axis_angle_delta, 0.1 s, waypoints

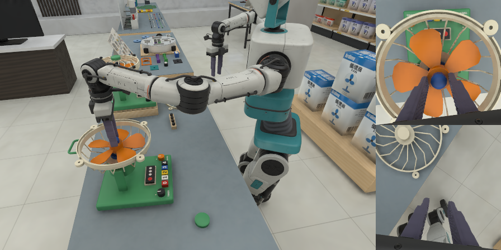R 353 -285 211, 0 0 -100, -55 -83 0, 38. L 543 483 248, 0 0 -100, -52 85 0, 42. Base. Camera 72 980 756, 28 -76 -59, -94 -33 -2

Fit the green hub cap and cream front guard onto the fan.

right position: -0.1 0.0 0.0; rotation: -0.03 0.01 1.00 0.9
left position: -1.3 0.6 4.0; rotation: 0.06 -0.32 0.95 0.6
base: 0.0 0.0 0.0
